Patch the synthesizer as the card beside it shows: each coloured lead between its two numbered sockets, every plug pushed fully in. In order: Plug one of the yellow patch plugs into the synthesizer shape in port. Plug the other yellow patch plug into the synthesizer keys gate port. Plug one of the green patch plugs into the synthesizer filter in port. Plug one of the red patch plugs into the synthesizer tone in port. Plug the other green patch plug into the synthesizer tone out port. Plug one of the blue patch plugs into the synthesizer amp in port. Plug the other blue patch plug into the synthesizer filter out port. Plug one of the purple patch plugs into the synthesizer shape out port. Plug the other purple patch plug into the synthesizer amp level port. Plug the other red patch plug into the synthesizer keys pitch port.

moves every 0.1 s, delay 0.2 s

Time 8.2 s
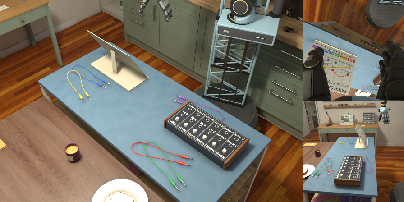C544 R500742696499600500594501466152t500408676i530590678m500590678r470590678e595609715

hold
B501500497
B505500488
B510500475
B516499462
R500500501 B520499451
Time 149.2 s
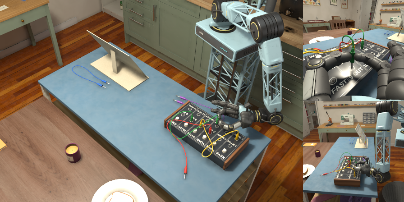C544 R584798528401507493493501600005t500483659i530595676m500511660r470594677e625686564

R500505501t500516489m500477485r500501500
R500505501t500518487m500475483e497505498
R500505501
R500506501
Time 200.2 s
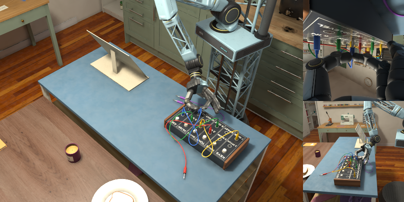C544 R562799548508546412600499509000t500486656i530594676m500504658r470594677e510663627

R500502502503500501500t500508497m500489494
R500504500502500500500t500509496m500486492
R500504500t500511494m500483489
Rt500510495i500499500m500485490r500499500
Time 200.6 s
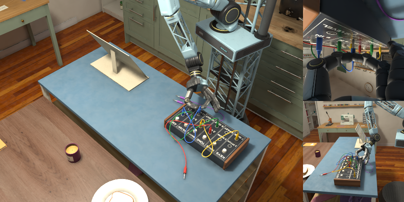C544 R562800549508550414600500509000t500487656i530594676m500505658r470594677e512661627

Rt500508496m500488492
Rm500487492
hold
Rt500510495i500501500m500484490r500501500
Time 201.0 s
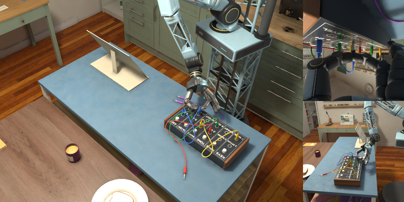C544 R562801549508550414600499509000t500487656i530593677m500504659r470593677e512661627

Rt500512494m500482488
Rt500512493i500501500m500481487
Rt500514492m500479485
Rt500514491m500479484
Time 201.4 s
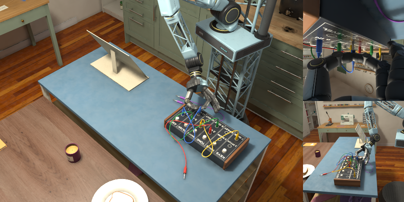C544 R562801549508550414600499509000t500488657i530594676m500505659r470594676e512661627

Rt500510493i500493503m500483487r500494502
Rt500506496i500491504m500488492r500491503
Rt500502497i500491503m500494495r500491503
R501499499t500500498i500501500m500497496r500500501
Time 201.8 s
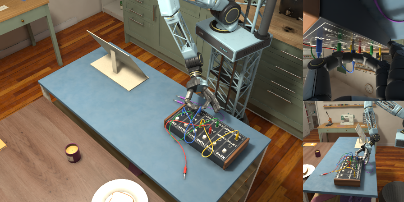C544 R562801549508550414600499509000t500488656i530591678m500505658r470591678e512661627

R502497498t500494500i500517492m500507500r500516493
R503495498t500487502i500534481m500517502r500527486
R504495497t500487503m500519503r500525486
R503497495t500491501i500519487m500513502r500518489
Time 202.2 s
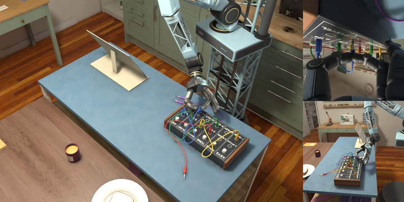C544 R562800548508550414600499509001t500484656i530597675m500508658r470596676e513660627

R501500492i500510492m500505501r500513490
R500502491t500499500r500509492
R501504491t500501501m500499500
R501504494
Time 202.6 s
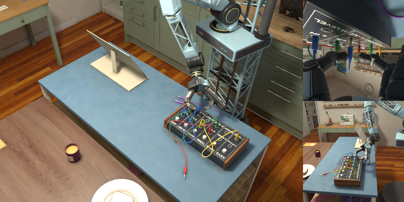C544 R563799546508550414600499509027t500474657i530623658m500524660r470620661e514660625

R500502497
Rt500501500m500499500
Rt500501500
hold
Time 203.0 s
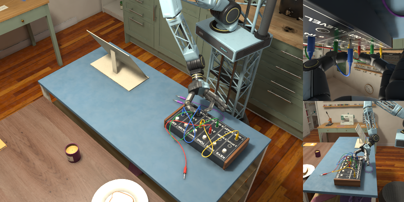C544 R564800543508550414600499509025t500475658i530624657m500523660r470624657e515661623

Rt500501500m500499500
hold
R499500502t500503500m500496500
R498501504t500505500m500495500
